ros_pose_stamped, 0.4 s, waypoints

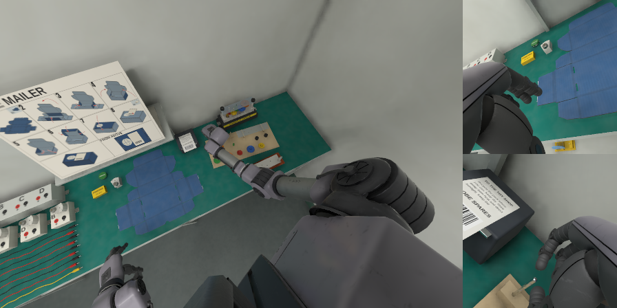R 591 -272 877, 7 -1 -100, 98 -19 7, 9, tips 16 29 109, 22 64 110, 5 43 74, -11 40 66, -27 38 59. L 382 347 1005, 0 0 -100, -100 0 0, 96, tips 15 12 123, 26 -105 124, 5 -106 125, -16 -106 122, -40 -102 103. Base. Camera 198 -41 1727, 24 -27 -93, -74 -67 0
right_pose: {position: {x: 0.5914, y: -0.2718, z: 0.8768}, orientation: {x: 0.772, y: 0.635, z: 0.024, w: 0.026}}
right_gripper: {position: 0.0093}
right_thumb: {thumb_x: 0.0157, thumb_y: 0.0293, thumb_z: 0.1086}
right_index: {index_x: 0.0224, index_y: 0.0641, index_z: 0.1100}
right_middle: {middle_x: 0.0050, middle_y: 0.0433, middle_z: 0.0740}
right_ring: {ring_x: -0.0113, ring_y: 0.0402, ring_z: 0.0658}
right_little: {little_x: -0.0271, little_y: 0.0377, little_z: 0.0595}
left_pose: {position: {x: 0.3815, y: 0.3475, z: 1.0050}, orientation: {x: -0.707, y: 0.707, z: 0.000, w: 0.000}}
left_gripper: {position: 0.0960}
left_thumb: {thumb_x: 0.0150, thumb_y: 0.0120, thumb_z: 0.1231}
left_index: {index_x: 0.0259, index_y: -0.1054, index_z: 0.1244}
left_middle: {middle_x: 0.0050, middle_y: -0.1062, middle_z: 0.1253}
left_ring: {ring_x: -0.0161, ring_y: -0.1063, ring_z: 0.1217}
left_little: {little_x: -0.0397, little_y: -0.1020, little_z: 0.1032}
base: {forward: 0.0000, left: 0.0000, turn_left: 0.000}

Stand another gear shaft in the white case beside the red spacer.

right_pose: {position: {x: 0.5934, y: -0.2701, z: 0.8557}, orientation: {x: 0.775, y: 0.631, z: 0.020, w: 0.026}}
right_gripper: {position: 0.0011}
right_thumb: {thumb_x: 0.0157, thumb_y: 0.0344, thumb_z: 0.1087}
right_index: {index_x: 0.0222, index_y: 0.0559, index_z: 0.1101}
right_middle: {middle_x: 0.0050, middle_y: 0.0433, middle_z: 0.0737}
right_ring: {ring_x: -0.0114, ring_y: 0.0402, ring_z: 0.0659}
right_little: {little_x: -0.0273, little_y: 0.0374, little_z: 0.0588}
left_pose: {position: {x: 0.3814, y: 0.3471, z: 1.0045}, orientation: {x: -0.707, y: 0.707, z: 0.000, w: 0.000}}
base: {forward: 0.0003, left: 0.0002, turn_left: 0.000}
